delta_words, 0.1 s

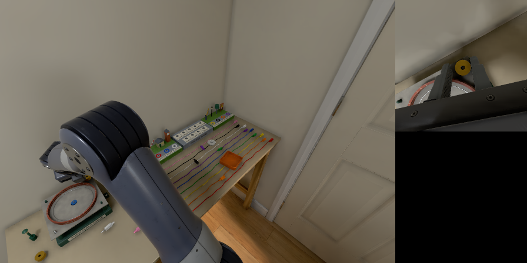R -436 555 432, -24 88 40, 86 0 51, 31. Base. Camera 1428, 0 62 79, 100 0 0

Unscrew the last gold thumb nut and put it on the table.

R left 1 down 3 cw 23 B500500500
